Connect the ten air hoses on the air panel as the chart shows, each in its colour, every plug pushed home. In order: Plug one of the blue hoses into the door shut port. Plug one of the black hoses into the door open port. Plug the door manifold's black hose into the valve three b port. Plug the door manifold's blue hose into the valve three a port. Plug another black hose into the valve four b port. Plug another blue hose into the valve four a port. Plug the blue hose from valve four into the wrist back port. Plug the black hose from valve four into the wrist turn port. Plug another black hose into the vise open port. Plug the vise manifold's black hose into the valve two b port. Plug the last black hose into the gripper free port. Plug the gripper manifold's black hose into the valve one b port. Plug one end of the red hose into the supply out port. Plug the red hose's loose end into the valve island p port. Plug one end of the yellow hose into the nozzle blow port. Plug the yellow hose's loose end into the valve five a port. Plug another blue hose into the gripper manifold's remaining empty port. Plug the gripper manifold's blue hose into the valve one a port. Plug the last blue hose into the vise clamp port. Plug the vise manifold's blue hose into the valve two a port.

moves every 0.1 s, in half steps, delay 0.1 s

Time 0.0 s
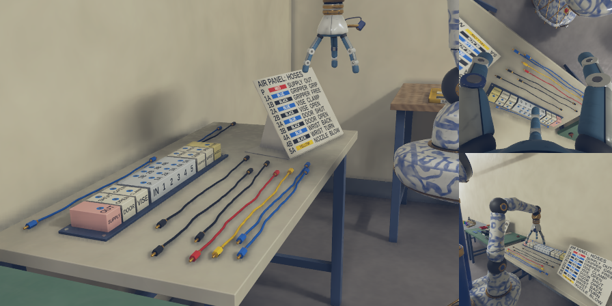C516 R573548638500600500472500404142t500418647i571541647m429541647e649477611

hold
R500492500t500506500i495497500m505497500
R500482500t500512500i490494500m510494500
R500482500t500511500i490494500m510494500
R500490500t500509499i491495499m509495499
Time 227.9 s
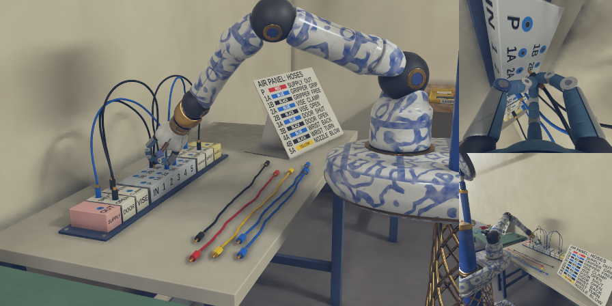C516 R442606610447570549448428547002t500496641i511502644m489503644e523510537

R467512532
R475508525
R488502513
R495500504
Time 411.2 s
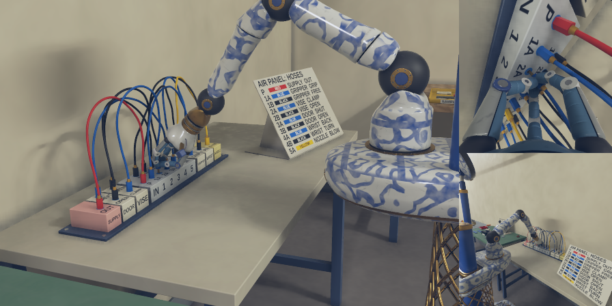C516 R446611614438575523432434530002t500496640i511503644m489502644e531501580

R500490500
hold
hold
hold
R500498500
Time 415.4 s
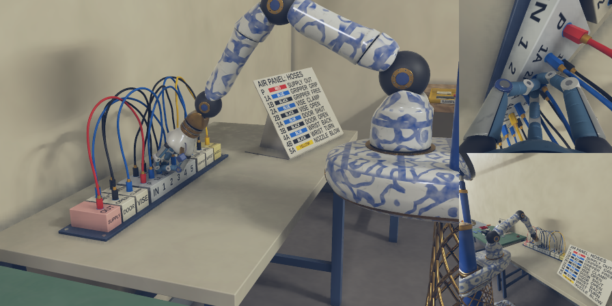C516 R447615613442578523428438531000t500500638i511504645m489504645e530503579

hold
Rt500509494
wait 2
R500510500t500506496i473486478m528486478
R500502500t500496503i485492490m516492490
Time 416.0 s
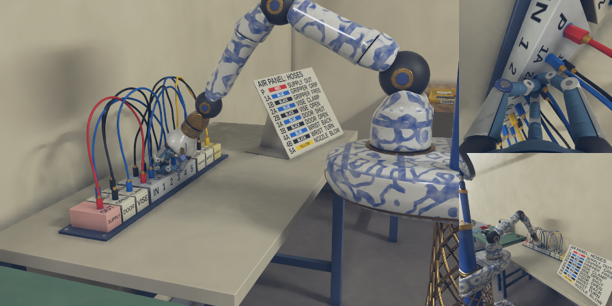C516 R447615613442578523428438531001t500501637i511505645m489505645e530503579

R502494499t500484507i500502499m500502499
R506484498t500480509i506505502m494505502
R513476495t500482507i507507502m494507502
R522472491t500492502m494506502
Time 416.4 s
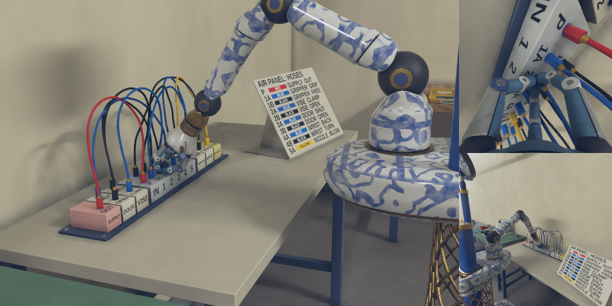C516 R447614613443579522427439531010t500488644i512506645m487506645e531502579

R539476485i503502501m498502501
R553476477
R568474471i499500500
R579474467t500500501
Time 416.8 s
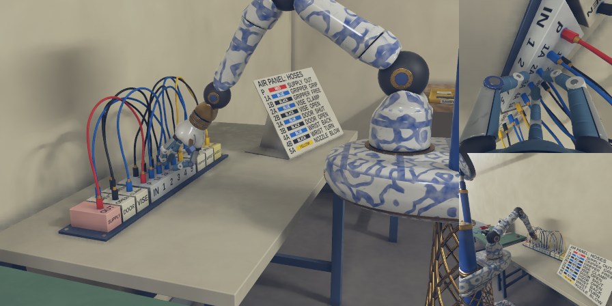C516 R455608610443579522427439531025t500480646i518510647m482511647e535494576

R587470464
R589466464
R589464464
R587464464
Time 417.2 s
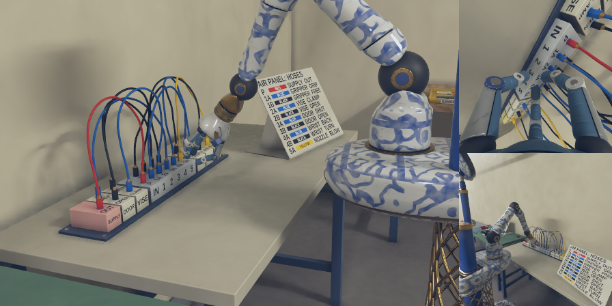C516 R473602602443579522427439531024t500480647i517510646m483510647e545481571

R576468469
R561474474
R534486487
R509496496
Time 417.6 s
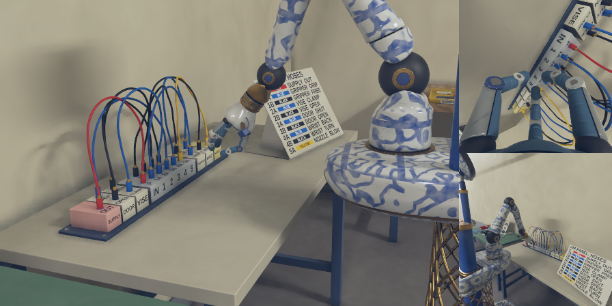C516 R489595596443579522427439531024t500480647i517510646m483510647e557472566

hold
hold
hold
hold
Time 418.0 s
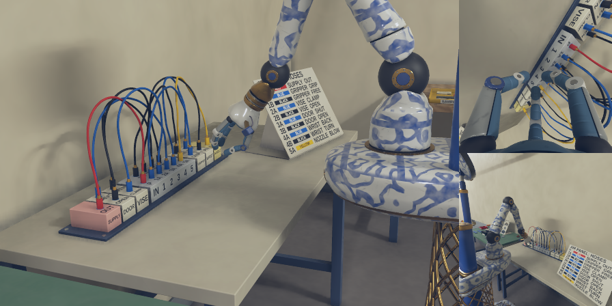C516 R491594595443579522427439531024t500480647i517510646m483510647e558471566

hold
hold
hold
hold
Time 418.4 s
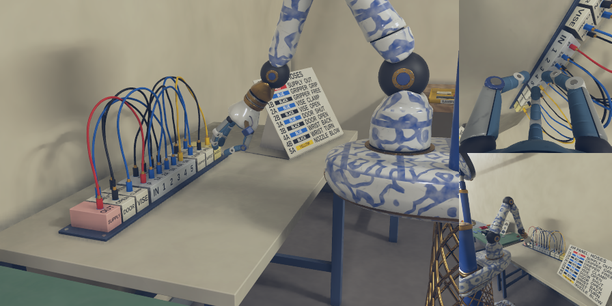C516 R491594595444579522427439531024t500480647i517510646m483510647e558471566

hold
hold
hold
hold
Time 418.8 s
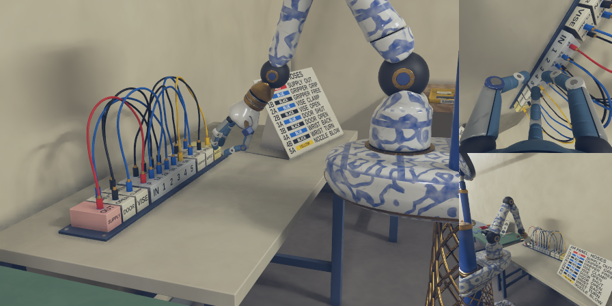C516 R491594595444579522427439531024t500480647i517510646m483510647e558471566

done
